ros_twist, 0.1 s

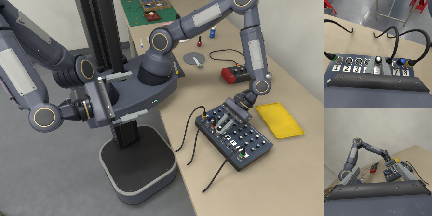R 362 -104 375, 14 99 -7, 90 -16 -41, 110. L 452 204 85, -4 -69 -72, -100 5 0, 17. Base. Camera 760 -275 768, -58 37 -73, 56 83 -2

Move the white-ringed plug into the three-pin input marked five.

right_twist: {linear: {x: 0.000, y: 0.000, z: 0.000}, angular: {x: 0.00, y: 0.00, z: 0.00}}
right_gripper: {position: 0.110}
left_twist: {linear: {x: 0.000, y: 0.000, z: 0.000}, angular: {x: 0.00, y: 0.00, z: 0.00}}
left_gripper: {position: 0.032}
cmd_vel: {linear: {x: 0.000, y: 0.000}, angular: {z: 0.00}}
